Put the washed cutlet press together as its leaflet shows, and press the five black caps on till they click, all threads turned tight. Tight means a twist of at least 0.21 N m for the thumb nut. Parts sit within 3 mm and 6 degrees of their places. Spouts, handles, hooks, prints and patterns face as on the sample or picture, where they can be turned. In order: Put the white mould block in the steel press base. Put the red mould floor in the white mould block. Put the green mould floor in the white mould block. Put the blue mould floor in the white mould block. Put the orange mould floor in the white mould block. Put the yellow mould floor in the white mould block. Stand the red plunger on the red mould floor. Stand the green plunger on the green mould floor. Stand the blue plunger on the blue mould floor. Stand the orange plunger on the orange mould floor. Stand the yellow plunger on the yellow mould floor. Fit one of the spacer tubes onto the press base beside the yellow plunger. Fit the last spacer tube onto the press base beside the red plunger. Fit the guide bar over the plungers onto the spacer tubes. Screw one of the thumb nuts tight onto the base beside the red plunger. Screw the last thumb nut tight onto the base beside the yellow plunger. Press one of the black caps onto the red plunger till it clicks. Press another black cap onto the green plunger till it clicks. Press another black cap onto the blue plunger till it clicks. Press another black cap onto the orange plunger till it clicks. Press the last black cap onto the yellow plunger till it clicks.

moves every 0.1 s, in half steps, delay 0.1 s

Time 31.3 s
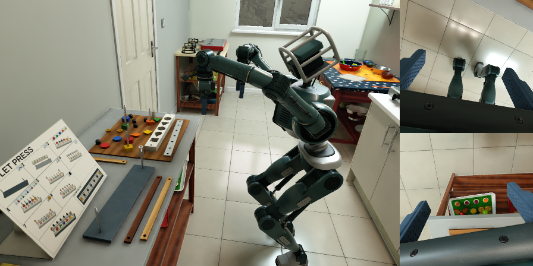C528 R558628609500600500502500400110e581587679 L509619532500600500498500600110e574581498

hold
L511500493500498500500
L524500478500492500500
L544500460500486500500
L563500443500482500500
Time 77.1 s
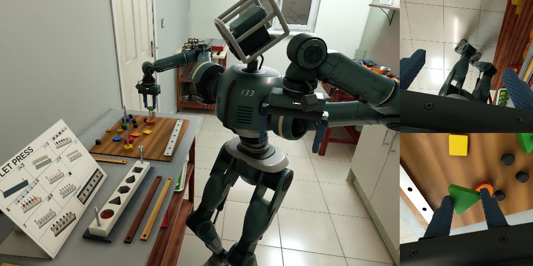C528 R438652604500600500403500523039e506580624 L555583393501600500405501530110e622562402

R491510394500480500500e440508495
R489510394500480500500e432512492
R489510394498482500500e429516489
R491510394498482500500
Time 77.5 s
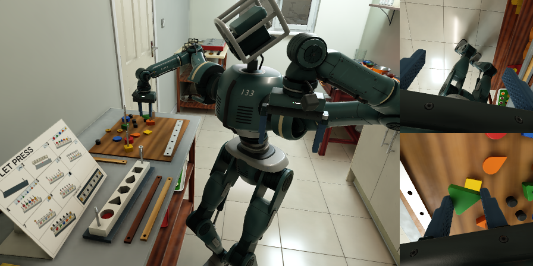C528 R435654581500600501400500509039e492582622 L555583393501600500405501530110e622562402

R491510394500482500500
R491510394500482500500
R491510394498482500500
R493508394498480500500
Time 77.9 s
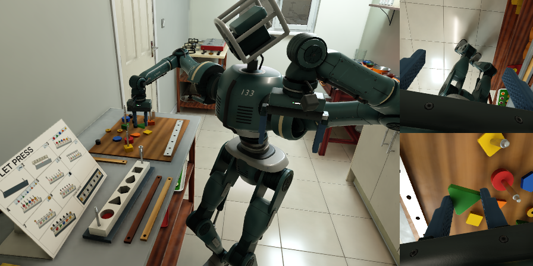C528 R433656558500600501400500495039e473587616 L555583393501600500405501530110e622562401

R493508394500480500500
R493510394500482500500
R491510394500482500500
R493510394500482500500
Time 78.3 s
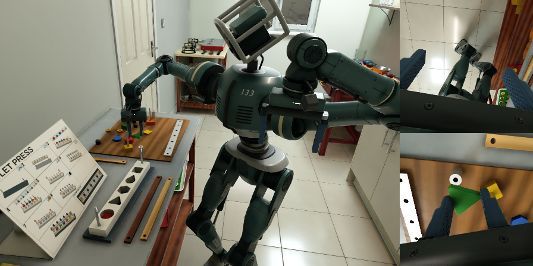C528 R431658535500600500402500481039e454594602 L555583393501600500405501530110e622562401

R495510395498482500500
R495510395498486500500
R495510395500492502500e447524405
R495508395500496502500
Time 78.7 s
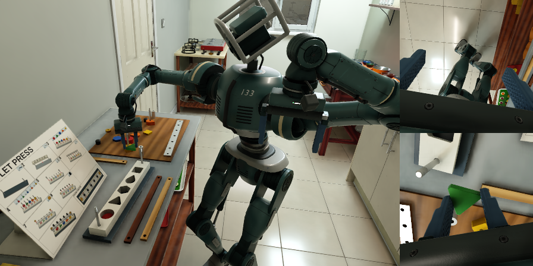C528 R429661511501600500405501470039e441602582 L555583393501600500405501530110e622562402

R497508393
R499510393
R501510393
R501510393
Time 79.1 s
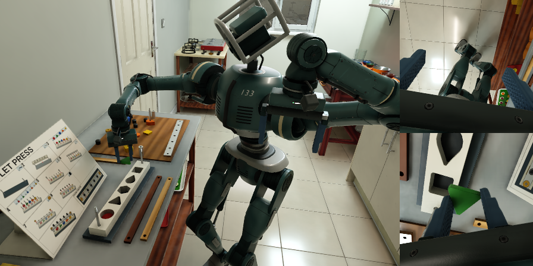C528 R428663488500600500405500469039e434606559 L555583393501600500405501530110e622562402

R501508393
R500510395
R502512396
R502514400
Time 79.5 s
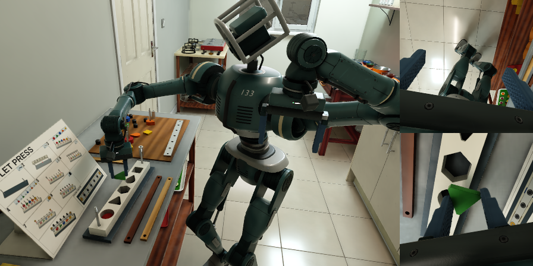C528 R428665465500600500405500469039e435609536 L555583393501600500405501530110e622562402

R501518407
R500522434
R499524462
R498516486
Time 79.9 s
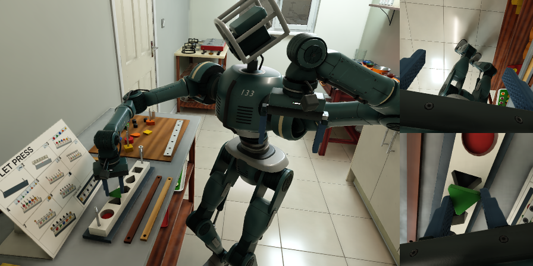C528 R429669447500600500405500469039e439610521 L556583393501600500405501530110e622562402

hold
hold
hold
R500506500
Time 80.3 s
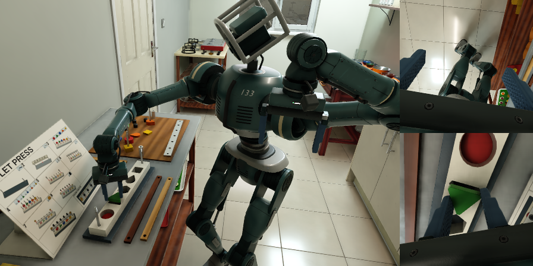C528 R429670446500600500405500469039e439611520 L556583393501600500405501530110e622562402

R498510500
R498510500
R500510500
R500512500
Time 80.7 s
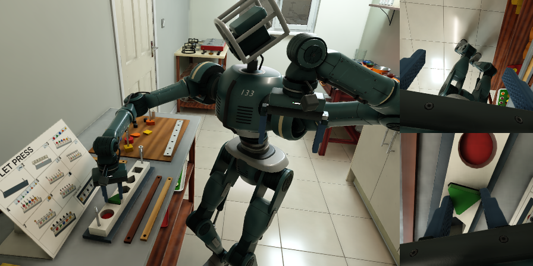C528 R428672446500600500405500469039e440612520 L555583393501600500405500530110e622562402

R500510500
hold
R500502500
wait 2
R500500500500500500510
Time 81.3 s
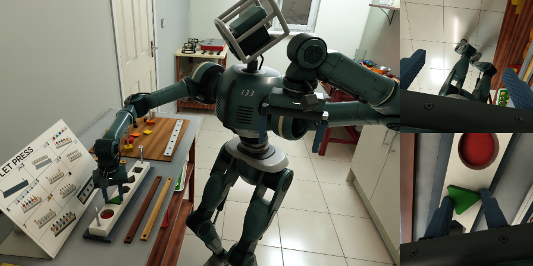C528 R428674446500600500405500469039e440612520 L556583393501600500405500530110e622562402

R500498500500500500509
hold
hold
hold
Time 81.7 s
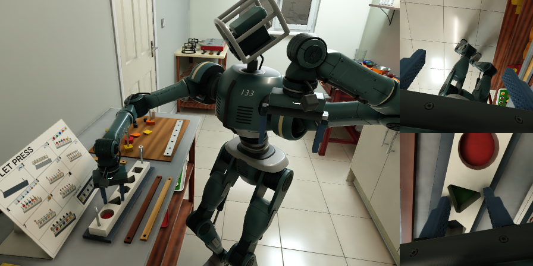C528 R428674446500600500405500469048e440612520 L556583393501600500405500530110e622562402

hold
R497484508500498500500
R495470522500492500508
R488472551500484500500
R480484582502478500500
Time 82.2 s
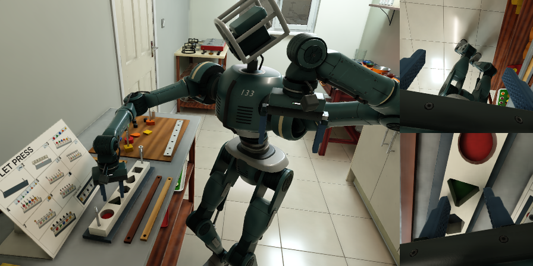C528 R428670450500600500406500465056e437610526 L556583393501600500405500530110e622562402

R476494600500474500500
R475498604500472500500
R475500604500472500500
R475502604500474498500
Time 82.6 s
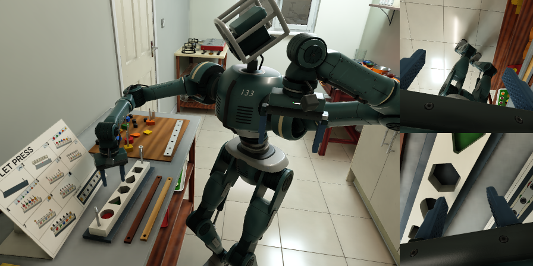C528 R423668471499600500415499447056e434609548 L555583393501600500405500530110e622562402

R475504604500474498500
R475504604500472500500
R473504604500472500500
R473504604502472500500
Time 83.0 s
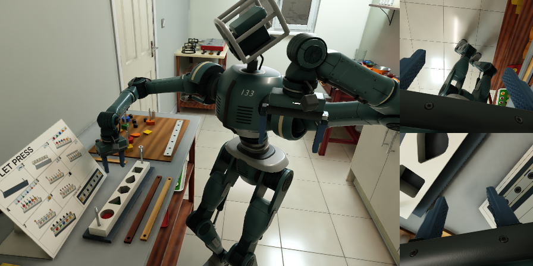C528 R417669494500600499428499431056e436606569 L555583393501600500405500530110e622562401

R475504604502472500500
R475502604500474500500
R473502604500480500500
R473504604500484500500
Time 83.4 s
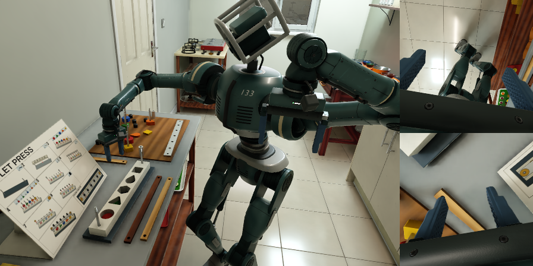C528 R412669517500600500443500418056e443602586 L556583393501600500405500530110e622562401

R473504604
R473502606
R473502604
R475504604
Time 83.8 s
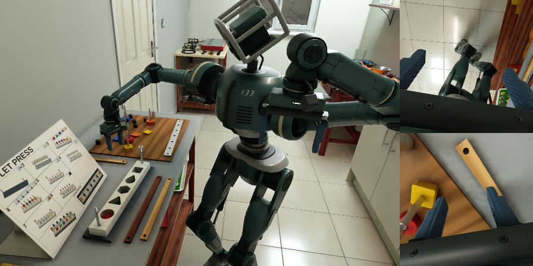C528 R406670540500600500447500415056e452597599 L556583393501600500405500530110e622562402

R475506604
R473506604
R474508600
R479514592
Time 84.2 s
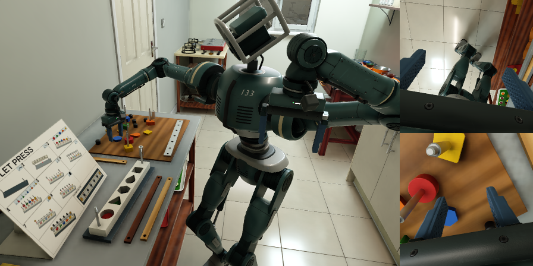C528 R401671562500600500447500415056e458592606 L556583393501600500405500530110e622562402

R484518567
R489520539
R496514518
hold
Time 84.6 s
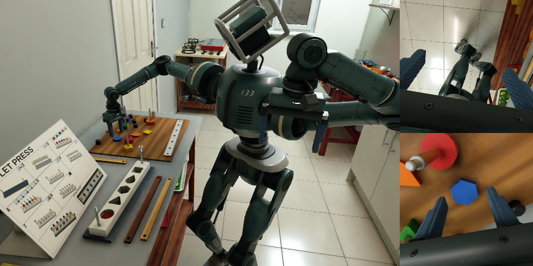C528 R398675575500600500447500415056e459592607 L555583393501600500405500530110e622562402

hold
hold
hold
R498514502
R498528502500502500500
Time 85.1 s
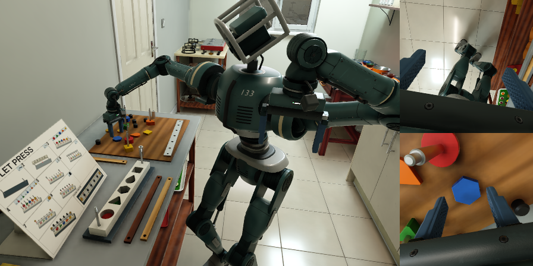C528 R398675575500600500447500415056e459592606 L556583393501600500405500530110e622562402

R498532502
R500526500
R500514500
hold
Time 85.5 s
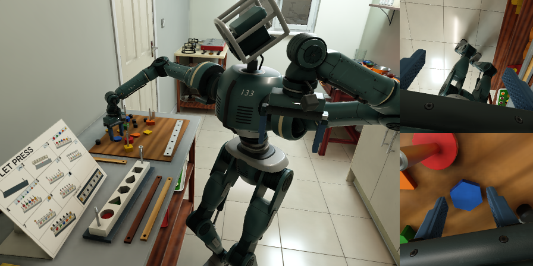C528 R398682576500600500447500415056e458593605 L555583393501600500405500530110e622562402

hold
R500500500500502500460
R500500500500502500460
R500500500500500500460
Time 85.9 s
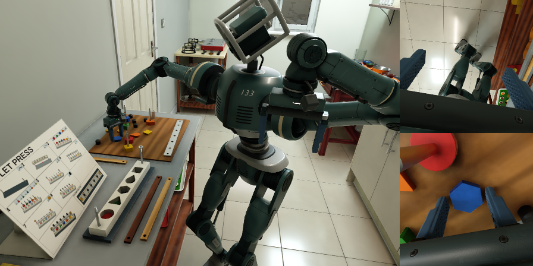C528 R398682576500600500446500416044e458593605 L556583393501600500405500530110e622562402

R500500500500498500460
R500500500500500500490
R500500500500500500490
R500500500500500500490
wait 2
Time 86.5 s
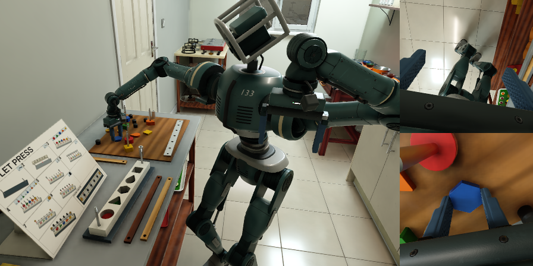C528 R398682576500600500446500416041e458593605 L556583393501600500405500530110e622562402

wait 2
R500480498
R500456496
R504430486502502500500e518492516
R510414471500504500500e516496516
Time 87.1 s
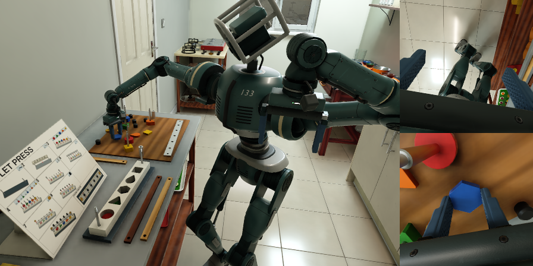C528 R398675575500600500446500416041e460592607 L555583393501600500405501530110e622562402

R518416448500504500500
R525432426
R529452411500504498500
R530470401
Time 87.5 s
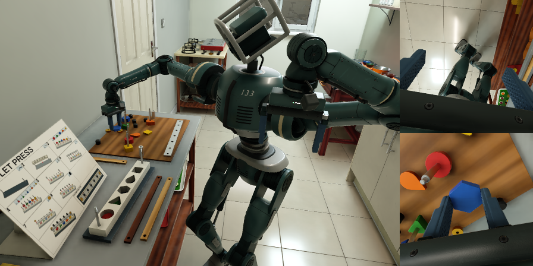C528 R402659562500600500444500417041e460592607 L556583393501600500405500530110e622562402

R533484395500504500500
R535494395500504500500
R535500395
R533502395498504500500
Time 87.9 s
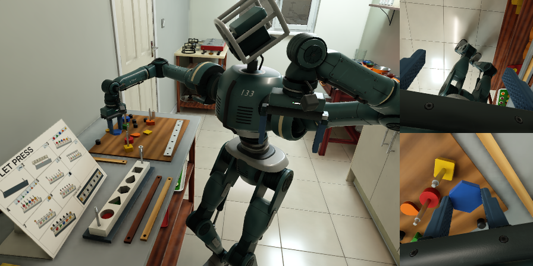C528 R409656540500600501441500419041e451596599 L556583393501600500405501530110e622562402

R535500395e455514442
R535500395500504500500e456514434
R533500395500504500500
R532502397500504498500
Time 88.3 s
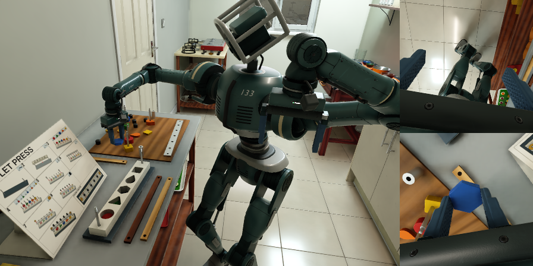C528 R416656517500600500439500421041e442600584 L556583393501600500405501530110e622562402

R532500397
R535500395500504500500
R535502395
R532506397498504500500
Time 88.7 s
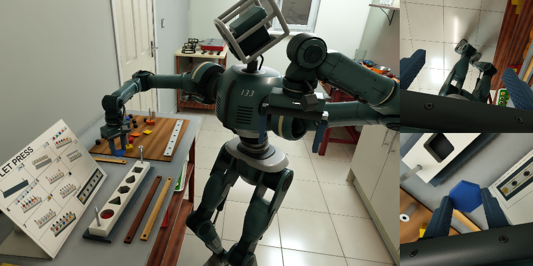C528 R423656494500600501437501423041e435604564 L555583393501600500405501530110e622562402

R532514397498504500500
R532522399500504500500
R529538411
R525550426498502500500
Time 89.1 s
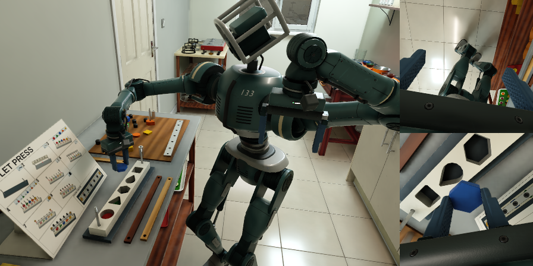C528 R430660471500600501434501424041e434608543 L556583393501600500405501530110e622562402

R515552456498502500500
R506544481
R500524496
R500508500
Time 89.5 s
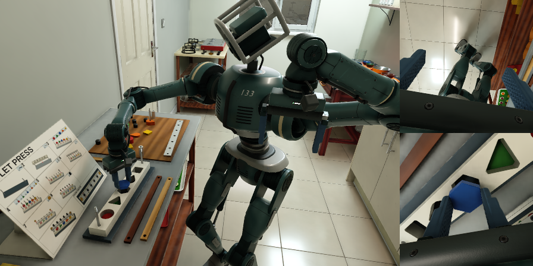C528 R433670463500600500434501425041e435612537 L555583393501600500405501530110e622562402

hold
hold
R500500500500502500500
R500504500
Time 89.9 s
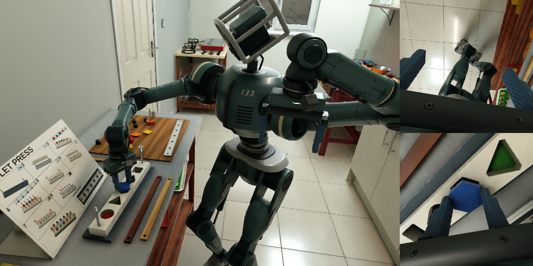C528 R433670463500600500433500425041e435612538 L555583393501600500405500530110e622562402

R500508500
R500510500
R500512498
R500512500500500502500
